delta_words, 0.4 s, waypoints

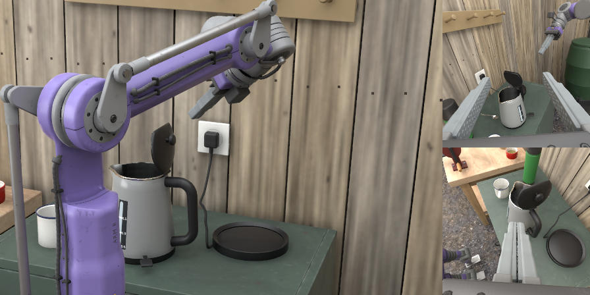R -36 358 1391, -53 68 51, 72 4 69, 0. L -461 265 1417, 97 11 23, 23 2 -97, 80. Camera 734, 1 29 96, 100 -3 0

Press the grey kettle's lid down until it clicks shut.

R right 8 down 60 away 69 tipnear 10 cw 4 tipright 10 L right 0
